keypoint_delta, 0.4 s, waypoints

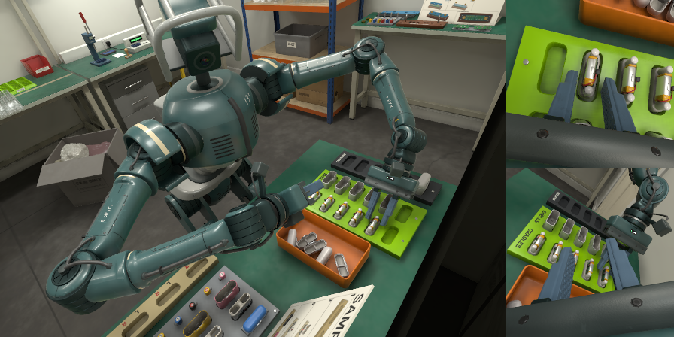R 61 466 469, 64 34 69, 68 -67 -30, 36. L 227 608 484, -42 77 -47, -74 1 68, 28. Base. Camera 643, -10 63 77, 99 15 0

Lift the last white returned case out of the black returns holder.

R500498500497492506503508494 L502484504497500503503500497 B500500500
